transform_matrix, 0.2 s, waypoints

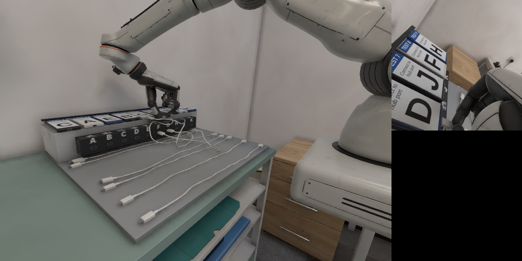R 670 62 97, -13 -16 -98, -23 -96 18, 0, tips 21 59 156, 27 75 158, 9 65 89, -14 61 79, -31 59 72. Base. Camera 123 546 254, 62 -74 -27, -76 -65 5
matrix: 0.964 -0.231 -0.132 0.670 -0.250 -0.956 -0.156 0.062 -0.091 0.183 -0.979 0.097; gripper: 0.000; thumb: 0.021 0.059 0.156; index: 0.027 0.075 0.158; middle: 0.009 0.065 0.089; ring: -0.014 0.061 0.079; little: -0.031 0.059 0.072
base: 0.000 0.000 0.000

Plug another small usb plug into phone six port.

matrix: 0.965 -0.225 -0.132 0.672 -0.245 -0.957 -0.158 0.061 -0.090 0.185 -0.979 0.099; thumb: 0.027 0.075 0.145; index: 0.030 0.058 0.146; middle: 0.009 0.064 0.091; ring: -0.014 0.061 0.080; little: -0.031 0.059 0.073
